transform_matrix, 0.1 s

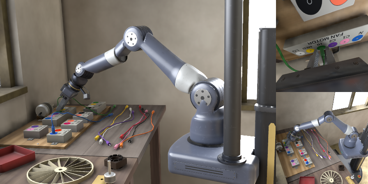R 797 -28 65, 59 18 -79, -29 96 -1, 24. Base. Camera -314 1203 458, 48 -86 -20, -88 -48 -4
matrix: -0.754 -0.294 0.587 0.797 -0.236 0.956 0.175 -0.028 -0.613 -0.006 -0.790 0.065; gripper: 0.024
base: 0.000 0.000 0.000

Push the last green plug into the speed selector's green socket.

matrix: -0.753 -0.302 0.585 0.789 -0.248 0.953 0.173 -0.031 -0.610 -0.015 -0.792 0.076
